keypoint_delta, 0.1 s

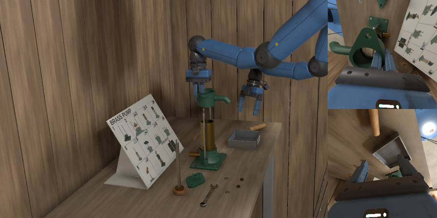R 373 582 1917, -24 96 -16, 65 4 -76, 82. L 121 434 1652, -1 100 0, -93 -1 37, 11. Base. Camera 1497, -2 27 96, 100 6 0

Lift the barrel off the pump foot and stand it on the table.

R464483458503500501513503510 L495480492512500496491499504 B500500500
